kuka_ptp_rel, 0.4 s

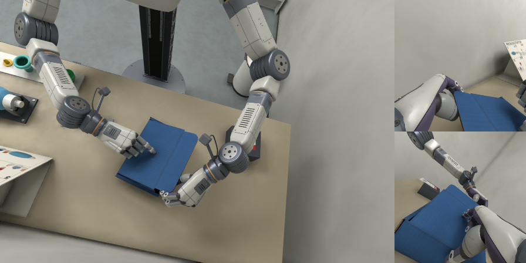R joints 47 12 -54 74 91 -42 -52, 587 128 894, 12 53 -84, 19 82 54, 65, tips 15 -7 124, 15 103 125, 6 43 74, -10 40 66, -21 39 59. L joints 55 48 -56 70 115 -35 -18, 702 244 944, 14 -63 -77, -92 22 -34, 3, tips 16 -40 121, 23 -59 125, 6 -58 123, -10 -40 64, -21 -39 58. Torso joints 694. Camera 745 222 1612, -34 10 -93, -20 96 18

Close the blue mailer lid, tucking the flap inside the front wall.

R: PTP_REL {A1 5.80, A2 -1.97, A3 -5.27, A4 -2.57, A5 -7.15, A6 -4.51, A7 10.46}
R: GRIP(61.9)
R: SET_index({index_x -0.1, index_y -2.0, index_z 0.2})
L: PTP_REL {A1 -13.97, A2 0.00, A3 8.09, A4 9.90, A5 -0.35, A6 13.99, A7 -17.25}
L: GRIP(17.8)
L: SET_thumb({thumb_x -2.3, thumb_y 18.8, thumb_z 6.0})
L: SET_index({index_x 1.6, index_y -8.7, index_z 2.7})
L: SET_middle({middle_x 0.7, middle_y -8.0, middle_z 3.3})
L: SET_ring({ring_x 0.0, ring_y -0.1, ring_z 4.5})
L: SET_little({little_x -1.0, little_y 0.2, little_z 4.5})
